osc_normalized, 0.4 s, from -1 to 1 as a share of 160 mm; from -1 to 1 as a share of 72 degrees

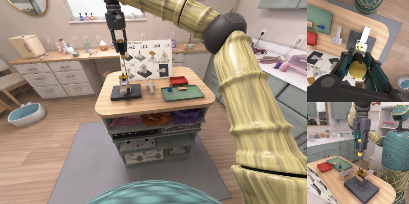R 774 115 302, 0 0 -100, -12 99 0, 31. Base. Camera 132 -34 462, 76 -2 -65, -4 -100 -2

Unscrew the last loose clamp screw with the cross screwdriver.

[0.006, 0.008, 0.000, 0.001, -0.001, 0.476, 1.00, 0.000, 0.000, 0.000]
